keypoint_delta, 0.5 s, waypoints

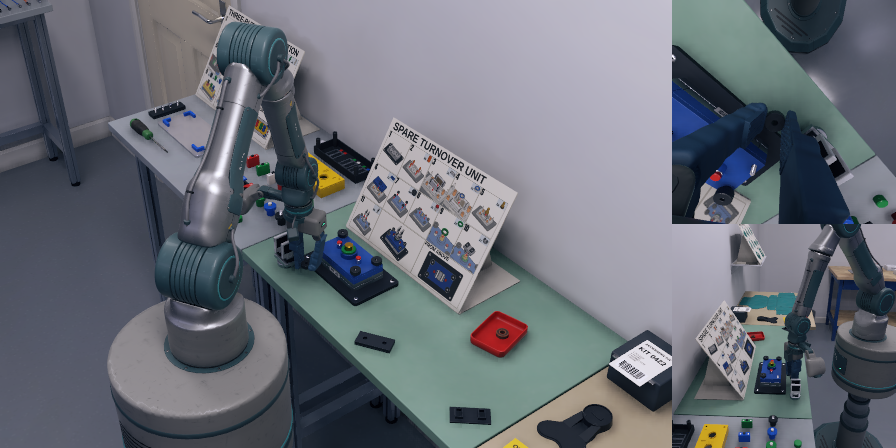R -110 1314 1686, 0 100 0, -90 0 44, 22. Base. Camera 2218, -1 58 81, 100 2 0

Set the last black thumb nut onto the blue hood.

R510470510479500529521500471 B499499500
